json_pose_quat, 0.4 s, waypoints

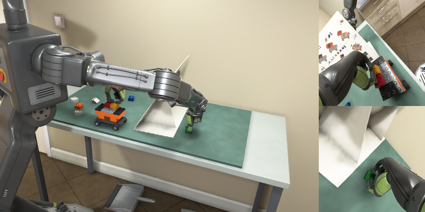R 572 -342 27, 0 0 -100, 79 61 0, 8, tips 17 31 106, 18 63 107, 7 45 63, -10 43 56, -22 42 51. L 376 -48 117, 0 -1 -100, -36 93 0, 1, tips 18 -34 107, 19 -57 108, 6 -44 74, -10 -40 66, -21 -39 60. Base. Camera -330 -966 693, 66 60 -45, 69 -73 4
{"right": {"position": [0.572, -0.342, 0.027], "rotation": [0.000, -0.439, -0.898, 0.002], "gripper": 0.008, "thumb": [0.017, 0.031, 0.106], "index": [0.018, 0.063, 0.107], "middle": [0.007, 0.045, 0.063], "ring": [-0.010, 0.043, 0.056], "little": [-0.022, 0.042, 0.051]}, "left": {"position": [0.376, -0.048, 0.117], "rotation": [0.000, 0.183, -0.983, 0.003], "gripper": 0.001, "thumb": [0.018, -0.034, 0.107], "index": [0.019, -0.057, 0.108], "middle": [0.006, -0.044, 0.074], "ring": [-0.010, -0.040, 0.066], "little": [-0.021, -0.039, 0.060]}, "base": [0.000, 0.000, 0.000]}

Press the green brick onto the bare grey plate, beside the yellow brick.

{"right": {"position": [0.571, -0.343, 0.025], "rotation": [0.001, -0.440, -0.898, 0.003], "gripper": 0.000, "thumb": [0.018, 0.039, 0.103], "index": [0.019, 0.057, 0.104], "middle": [0.007, 0.044, 0.063], "ring": [-0.011, 0.042, 0.056]}, "left": {"position": [0.374, -0.045, 0.099], "rotation": [0.001, 0.187, -0.982, 0.002], "gripper": 0.000, "thumb": [0.018, -0.037, 0.106], "index": [0.019, -0.050, 0.108], "little": [-0.021, -0.040, 0.059]}, "base": [0.000, 0.000, -0.001]}
